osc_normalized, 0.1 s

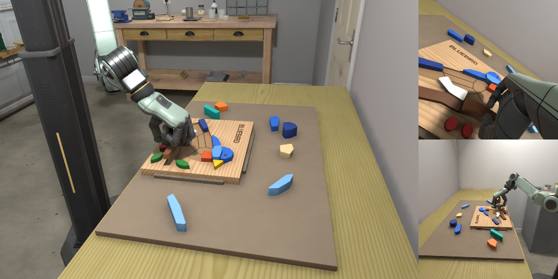R 332 -457 65, -5 6 -100, 94 -33 -7, 6, tips 22 37 129, 24 71 131, 8 54 76, -13 51 68. Base. Camera 390 -1269 509, 5 88 -47, 100 -7 -4

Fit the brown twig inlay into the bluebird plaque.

[0.000, 0.003, -0.011, 0.000, 0.000, 0.000, 1.00, 0.000, 0.000, 0.000, 0.000, 0.000, 0.000, 0.000, 0.000, 0.000, 0.000, 0.000, 0.000, 0.000, 0.000, 0.000]
